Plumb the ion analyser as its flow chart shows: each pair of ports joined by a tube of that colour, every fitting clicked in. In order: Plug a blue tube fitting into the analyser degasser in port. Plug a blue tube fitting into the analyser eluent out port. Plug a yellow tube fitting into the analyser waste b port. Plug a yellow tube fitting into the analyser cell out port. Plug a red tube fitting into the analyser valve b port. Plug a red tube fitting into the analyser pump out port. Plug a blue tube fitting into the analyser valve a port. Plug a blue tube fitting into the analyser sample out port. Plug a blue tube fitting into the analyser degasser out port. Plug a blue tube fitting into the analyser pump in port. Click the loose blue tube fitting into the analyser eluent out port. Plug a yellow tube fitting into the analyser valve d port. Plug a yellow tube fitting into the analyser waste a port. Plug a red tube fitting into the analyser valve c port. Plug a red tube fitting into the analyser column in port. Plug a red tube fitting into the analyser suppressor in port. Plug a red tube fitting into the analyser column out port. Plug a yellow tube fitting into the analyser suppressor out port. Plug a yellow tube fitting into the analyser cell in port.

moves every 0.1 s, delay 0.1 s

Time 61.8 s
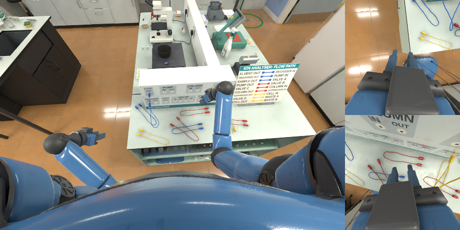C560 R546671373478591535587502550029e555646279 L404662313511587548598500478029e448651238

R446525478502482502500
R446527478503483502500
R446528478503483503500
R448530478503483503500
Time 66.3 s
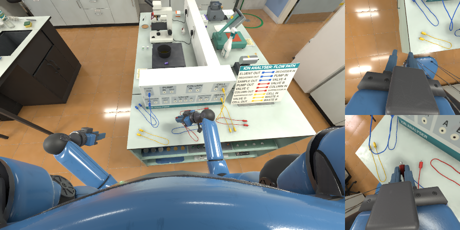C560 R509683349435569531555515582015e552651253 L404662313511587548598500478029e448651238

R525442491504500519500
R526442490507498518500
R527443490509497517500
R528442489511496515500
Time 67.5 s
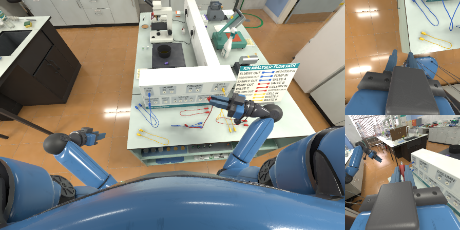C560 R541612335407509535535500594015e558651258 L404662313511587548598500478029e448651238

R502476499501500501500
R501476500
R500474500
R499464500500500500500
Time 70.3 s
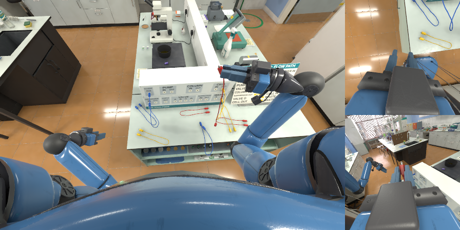C560 R541574335407509535535500594015e576640285 L404662313511587548598500478029e448651238

hold
hold
hold
hold
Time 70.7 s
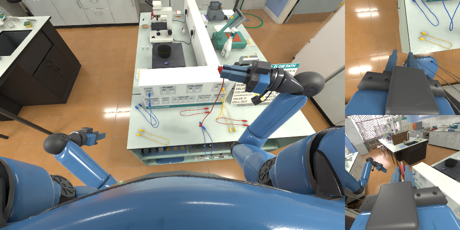C560 R541574335407509535535500594015e576640285 L404662313511587548598500478029e448651238

hold
hold
hold
hold
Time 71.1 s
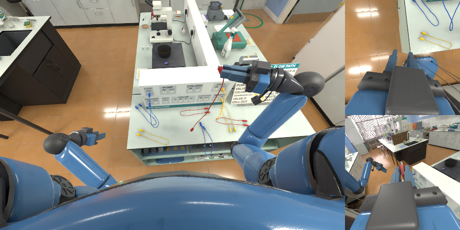C560 R541574335407509535535500594015e576640285 L404662313511587548598500478029e448651238

hold
hold
hold
hold
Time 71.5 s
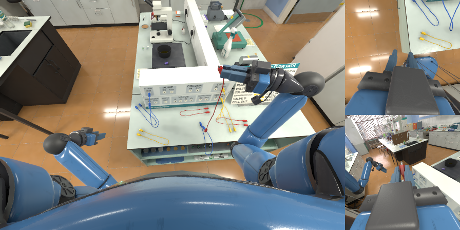C560 R541574335407509535535500594015e576640285 L404662313511587548598500478029e448651238

hold
hold
hold
hold
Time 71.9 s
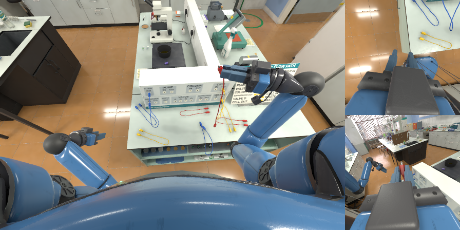C560 R541574335407509535535500594015e576640285 L404662313511587548598500478029e448651238

hold
hold
hold
hold
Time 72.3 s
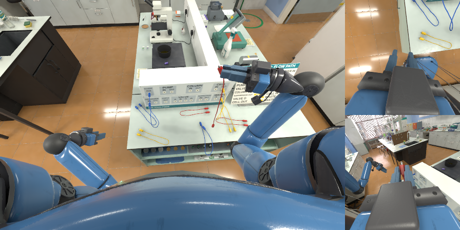C560 R541574335407509535535500594015e576640285 L404662313511587548598500478029e448651238

hold
hold
hold
hold
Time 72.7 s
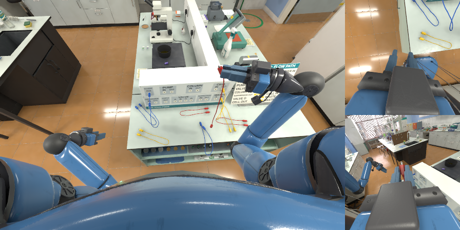C560 R541574335407509535535500594015e576640285 L404662313511587548598500478029e448651238

R499500501
R497500501
R496501501500500499500
R495502501
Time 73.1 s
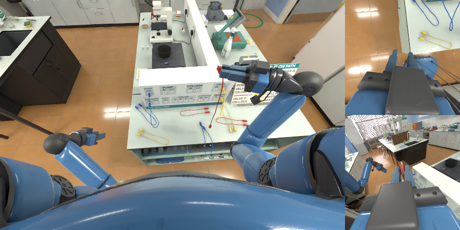C560 R540574336407509535535500594015e576640286 L404662313511587548598500478029e448651238

R493502502500499499500
R488502504500499498500
R483504505499499497500
R478505506499498497500
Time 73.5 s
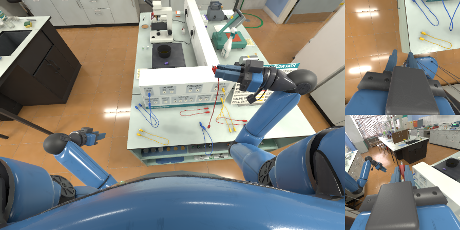C560 R536575337407512534534499594015e574640287 L404662313511587548598500478029e448651238

R475505507500498497500
R474506507500498496500
R473508507499498495500
R472509507498497495500
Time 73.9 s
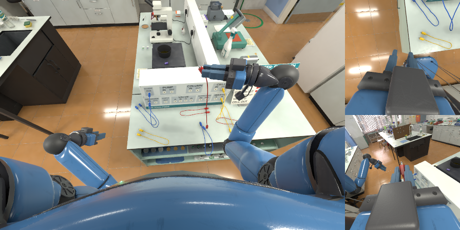C560 R525578340406517531531498595015e568640289 L404662313511587548598500478029e448651238

R471511507498497495500
R471512508498498495500
R471512508498498495500
R472512507498497496500
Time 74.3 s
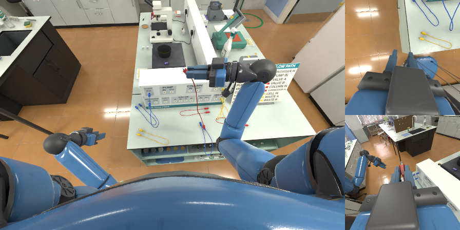C560 R510584344407526525526499597015e559640293 L404662313511587548598500478029e448651238

R474513507498498496500
R477514506499498496500
R480516504499498497500
R483526503500498498500
